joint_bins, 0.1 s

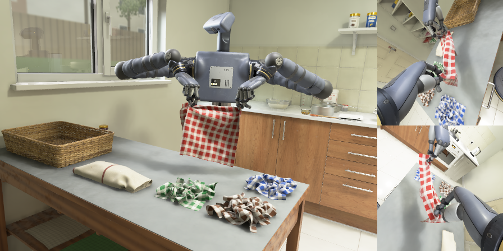R joints 80 54 -70 122 83 -67 13, 461 -113 302, 0 0 -100, 58 82 0, 0, tips 10 50 120, 20 38 121, 6 63 124, -10 42 56, -22 42 51. L joints 68 50 -55 118 87 -75 -2, 461 122 301, 0 0 -100, -43 90 0, 0, tips 20 -63 119, 24 -70 125, 5 -35 116, -10 -42 56, -22 -42 51. Torso joints 753. Base. Camera 1680 37 463, -97 -12 -21, -13 99 4

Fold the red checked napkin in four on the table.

128 128 128 128 128 128 128 1 128 128 128 128 128 128 128 128 128 128 128 128 128 128 128 128 128 128 128 128 128 128 0 128 128 128 128 128 128 128 128 128 128 128 128 128 128 128 128 125 128 120
